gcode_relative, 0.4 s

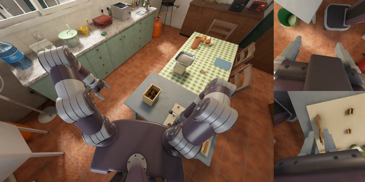R 220 -298 116, 0 0 -100, 85 -52 0, 26. L 361 300 307, -5 -40 -92, -99 14 0, 94. Base. Camera 10 7 950, 52 6 -85, 11 -99 0

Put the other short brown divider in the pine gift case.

T1 G91 G1 X-0.2 Y0.4 Z-19.4
